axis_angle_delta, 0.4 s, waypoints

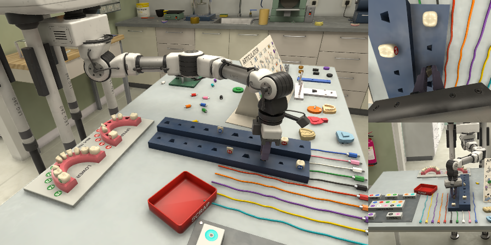R 893 -124 49, -1 1 -100, 22 -98 -1, 13. Base. Camera 904 -759 531, -34 79 -52, 93 37 -5

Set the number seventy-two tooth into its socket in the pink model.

position: -0.6 -0.3 4.1; rotation: 0.05 0.00 1.00 4.9; gripper: 0.0
